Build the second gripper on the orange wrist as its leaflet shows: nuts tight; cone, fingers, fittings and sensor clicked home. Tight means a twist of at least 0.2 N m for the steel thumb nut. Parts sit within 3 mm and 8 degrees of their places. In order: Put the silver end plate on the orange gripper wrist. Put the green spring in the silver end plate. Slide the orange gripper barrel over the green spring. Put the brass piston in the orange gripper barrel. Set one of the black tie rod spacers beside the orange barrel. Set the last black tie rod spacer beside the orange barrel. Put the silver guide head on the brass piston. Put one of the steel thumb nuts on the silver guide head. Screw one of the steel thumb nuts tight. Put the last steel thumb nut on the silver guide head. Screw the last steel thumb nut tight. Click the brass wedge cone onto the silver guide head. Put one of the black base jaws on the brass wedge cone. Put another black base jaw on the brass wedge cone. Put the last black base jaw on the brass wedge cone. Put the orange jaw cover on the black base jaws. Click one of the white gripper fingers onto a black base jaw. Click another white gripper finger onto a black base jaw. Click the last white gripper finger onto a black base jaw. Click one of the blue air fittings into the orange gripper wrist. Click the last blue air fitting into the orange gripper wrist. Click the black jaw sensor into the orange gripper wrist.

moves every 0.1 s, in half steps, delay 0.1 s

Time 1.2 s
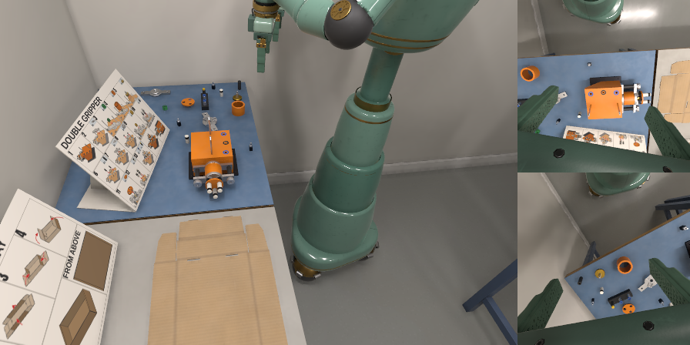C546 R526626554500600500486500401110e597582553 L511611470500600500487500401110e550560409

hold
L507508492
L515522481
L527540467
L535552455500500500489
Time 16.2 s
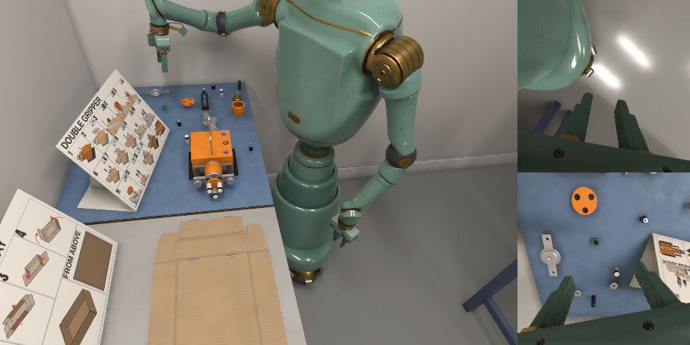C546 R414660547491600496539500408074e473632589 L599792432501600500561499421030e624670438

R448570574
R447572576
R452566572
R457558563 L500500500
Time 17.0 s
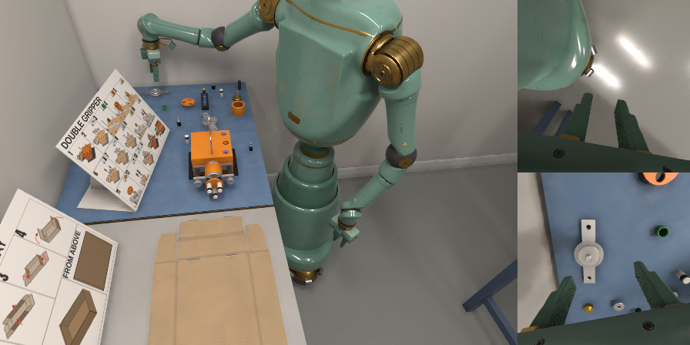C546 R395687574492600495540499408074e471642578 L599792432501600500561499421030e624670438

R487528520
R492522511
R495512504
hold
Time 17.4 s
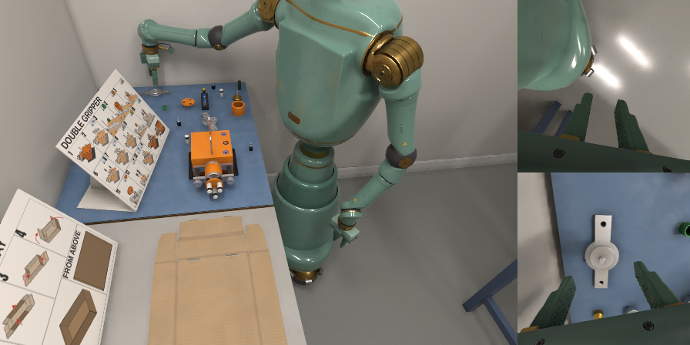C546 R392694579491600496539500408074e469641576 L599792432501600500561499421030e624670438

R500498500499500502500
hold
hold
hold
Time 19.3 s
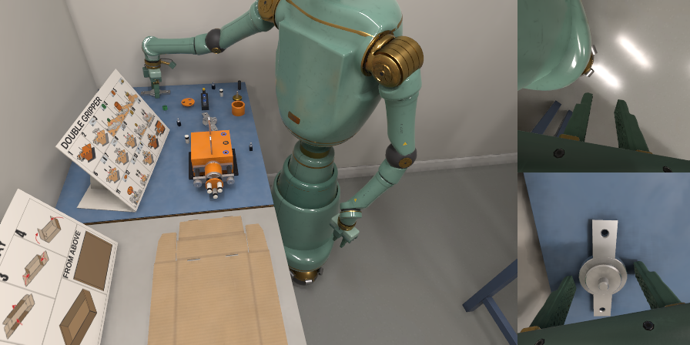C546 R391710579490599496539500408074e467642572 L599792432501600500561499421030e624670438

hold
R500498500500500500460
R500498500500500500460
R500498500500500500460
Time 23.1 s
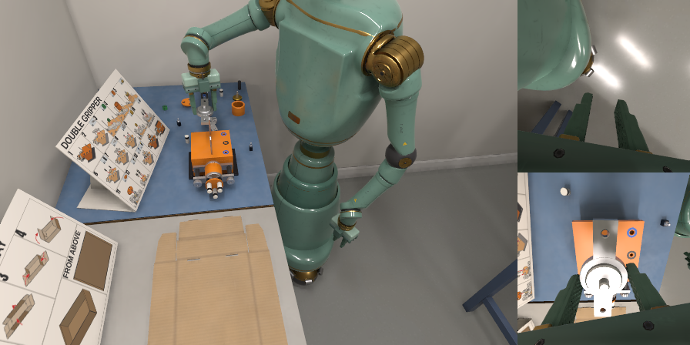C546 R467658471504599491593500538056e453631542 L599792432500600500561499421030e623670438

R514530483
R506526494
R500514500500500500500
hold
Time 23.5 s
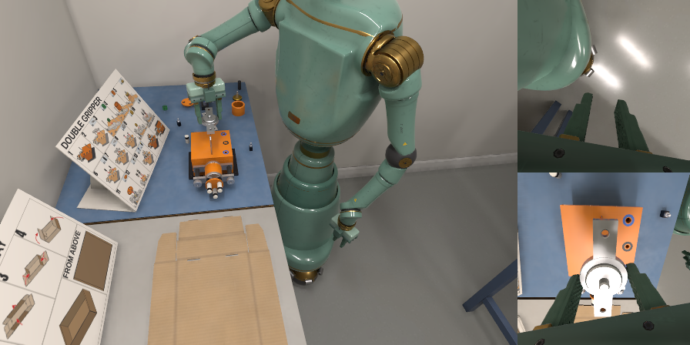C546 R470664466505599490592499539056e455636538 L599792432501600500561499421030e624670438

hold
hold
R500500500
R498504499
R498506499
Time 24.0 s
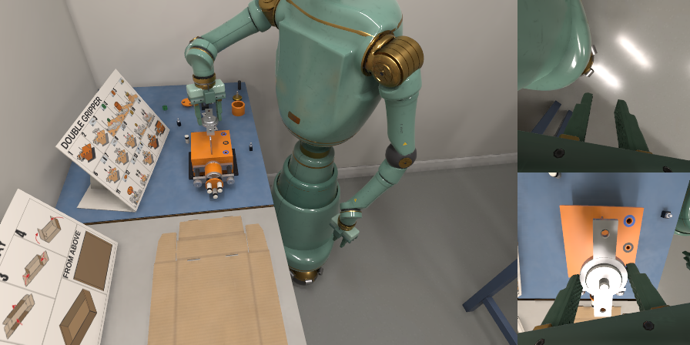C546 R470665466505599491592499539056e455636538 L599792432501600500561499421030e624670438

R498508499
R500510500498502499500
R500510500
R502510501500500500500
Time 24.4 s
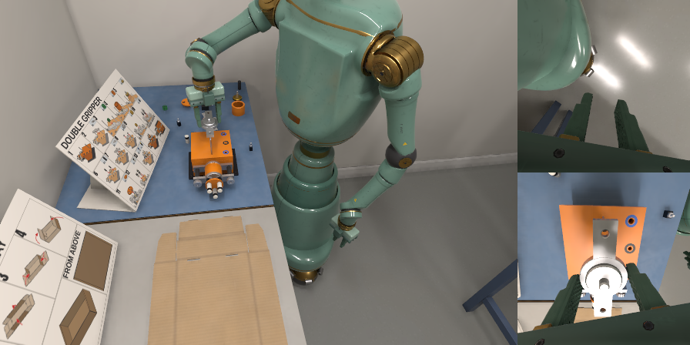C546 R469667466505599490592499539056e457638538 L599792432501600500561499421030e624670438

R500508500
R500508500e509514500
R502510501
R502512501
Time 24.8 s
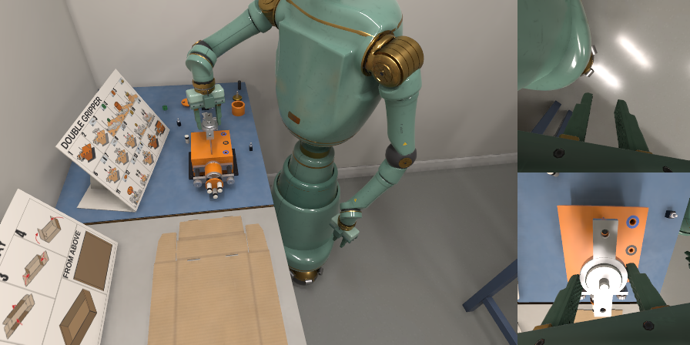C546 R469669466505599490592499539056e458640538 L599792432501600500561499421030e624670438

R500510500
R500510500
R500510500
R500508500
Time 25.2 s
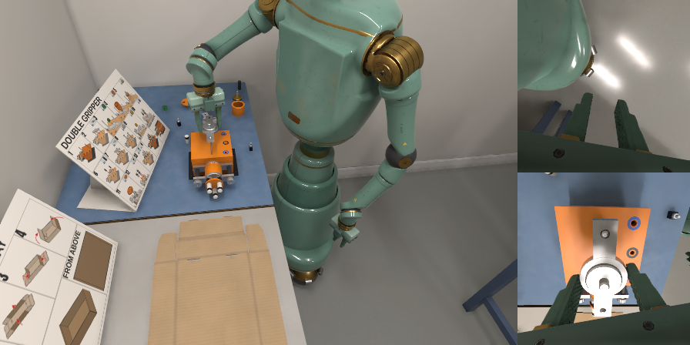C546 R470672466505599490592499539056e460642538 L599792432501600500561499421030e624670438

R500508500
R502510501
R502510501
R500510500
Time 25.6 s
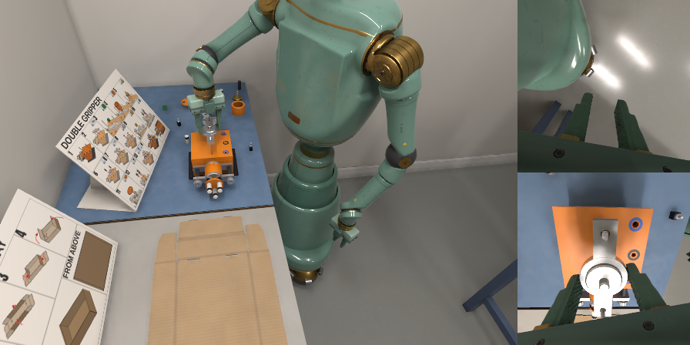C546 R470674466505599490592499539056e461644539 L599792432501600500561499421030e624670438

R500510500
R499510502
R499510502
R502510501
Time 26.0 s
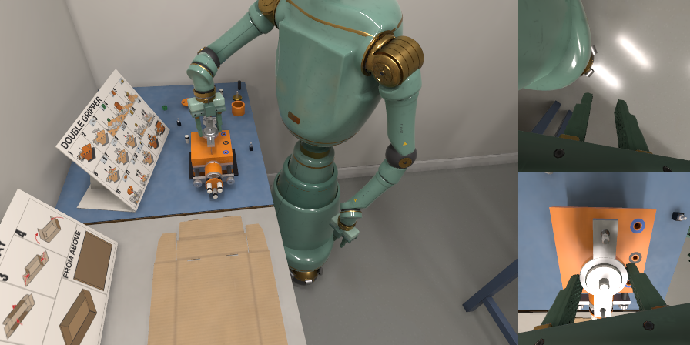C546 R469677466505599490592499539056e462646539 L599792432501600500561499421030e624670438

R502510501
R500510500
R500510500
R500510500e512514499
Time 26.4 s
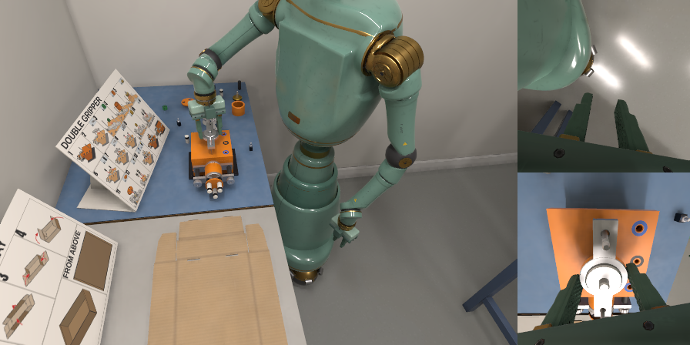C546 R470679466505599490592499539056e464648540 L599792432501600500561499421030e624670438

R500508500
R502510501
R500510500
R500510500
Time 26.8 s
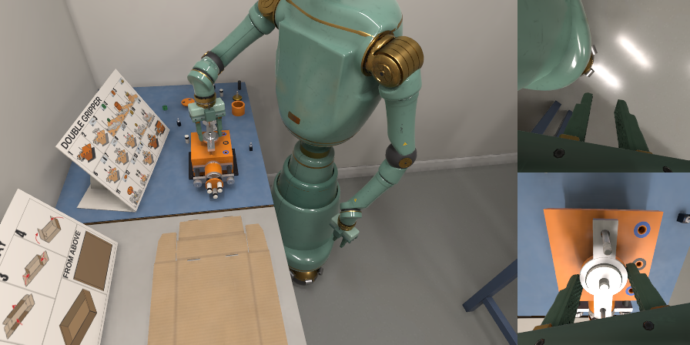C546 R470682466505599490592499539056e466650540 L599792432501600500561499421030e624670438

R502510501
R502510501
R500508500
R500508500
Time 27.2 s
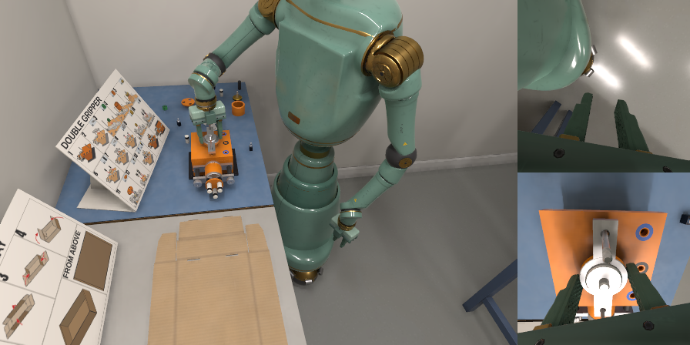C546 R470684466505599490592499539056e467652540 L599792432501600500561499421030e624670438

R500510500
R500510500
R500510500
R500508500
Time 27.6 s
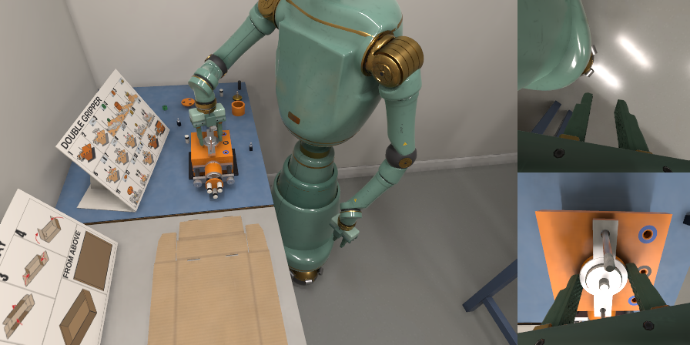C546 R469687466505599490592499539056e469653540 L599792432501600500561499421030e624670438

hold
hold
hold
R500498500
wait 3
R500500500500500500510
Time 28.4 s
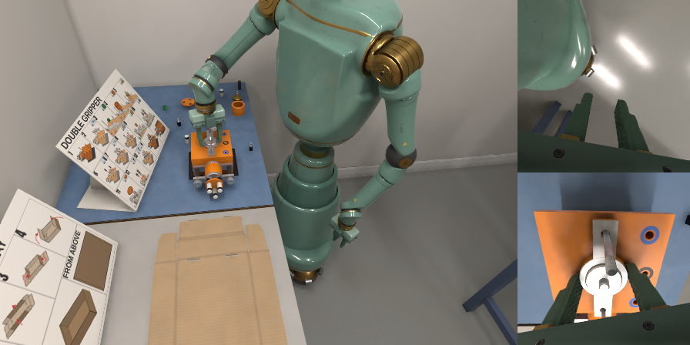C546 R469687466505599490592499539056e469653540 L599792432500600500561499421030e624670438

R500500500500500500509
hold
hold
R502492501
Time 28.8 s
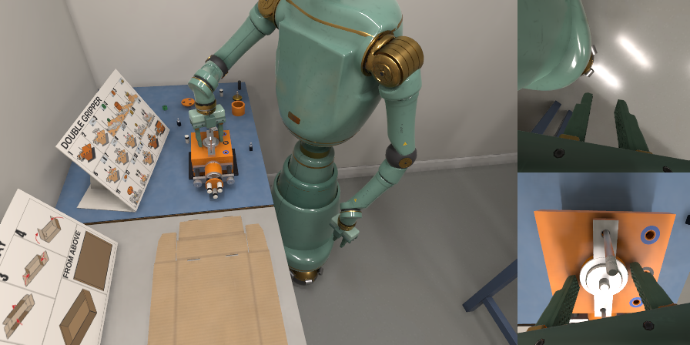C546 R469688466505599490592499539065e469653540 L599792432501600500561499421030e624670438

R502472501
R502450501
R499426502
R492414511e449436497
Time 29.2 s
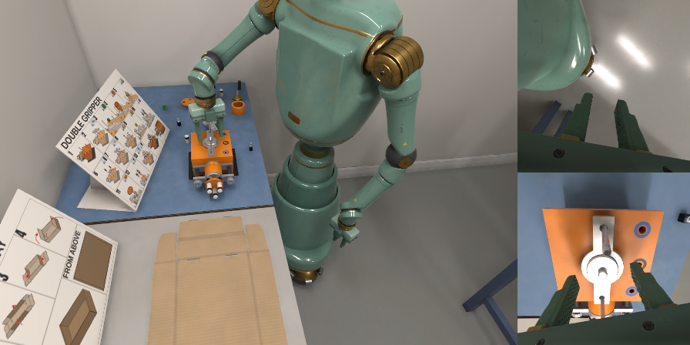C546 R470680466505599490592499539065e465650540 L599792432501600500561499421030e624670438

R474410536503500499500e450428521
R455428562504500500493e459434551
R437470587e487466584
R428510600504498502492e512496600
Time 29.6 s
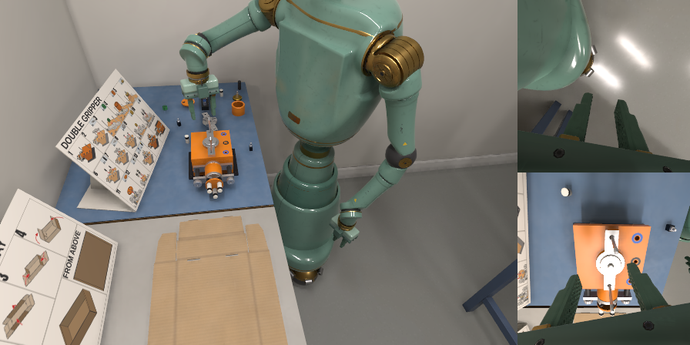C546 R462664475504600491592500539058e455636545 L599792432500600500561500421030e624670438

R425528605e526506598
R422534606505500503492e533506591
R422536606e536504581
R423536604505500503495e537502570
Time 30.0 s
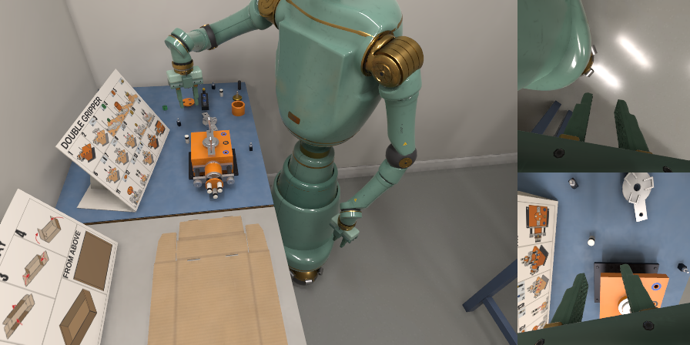C546 R446669497503600494592500540042e460636566 L599792432501600500561499421030e624670438

R423536604505500503500e534502559
R422534606505500503500e532502549
R425534605505500503500e530506537
R426534603505500503500e527508526
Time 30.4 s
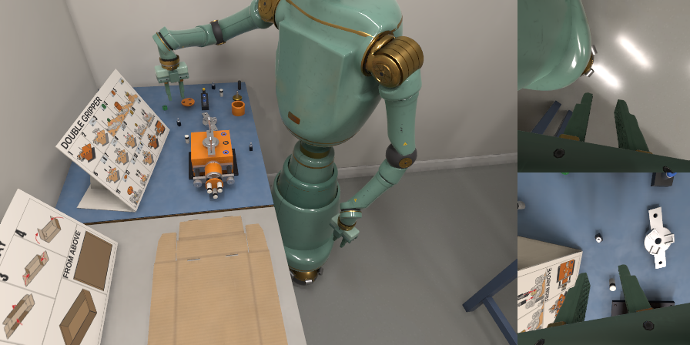C546 R430677520502600496592499540037e468637579 L599792432501600500561499421030e624670438

R430534596505500503500e519510515
R437534587e515512506
R448536574504500502500e511516497
R458538561
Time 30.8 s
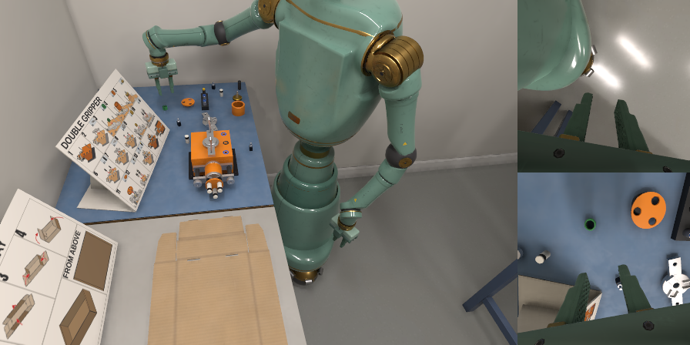C546 R415684539502600498592499540037e472638583 L599792432501600500561499421030e624670438

R469542545504500502500
R479542530
R489536517503500504500
R493526508
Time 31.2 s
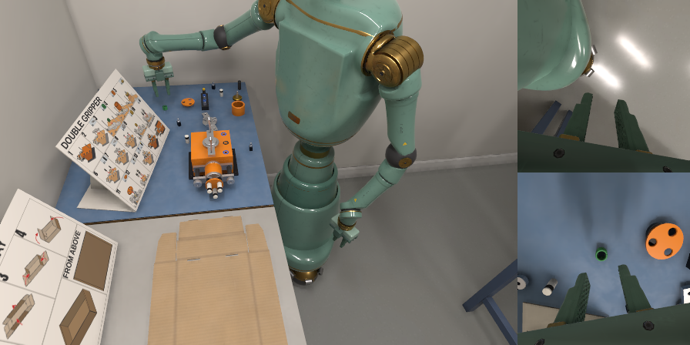C546 R409693548501600499592499540037e473642580 L599792432501600500561499421030e624670438

R498514504
hold
hold
hold
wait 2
